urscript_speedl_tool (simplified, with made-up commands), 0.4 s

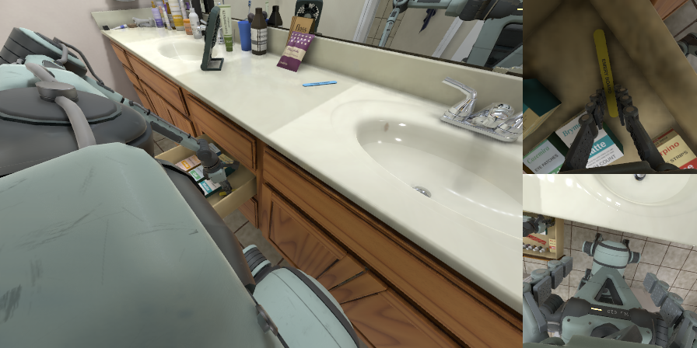R 165 -3 129, 0 100 0, 67 0 -75, 116. L -141 615 449, 20 98 6, 29 0 -96, 17. Head 48 49. Camera 1089, 0 75 66, 100 0 0

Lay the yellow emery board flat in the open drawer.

right: speedl(in_tool([0.000, 0.000, 0.000, 0.00, 0.00, 0.00]), a=5)
right: rq_move(0)
left: speedl(in_tool([-0.005, 0.002, 0.023, 0.00, 0.00, 0.00]), a=5)
left: rq_move(184)
set_head([0.00, 0.00])
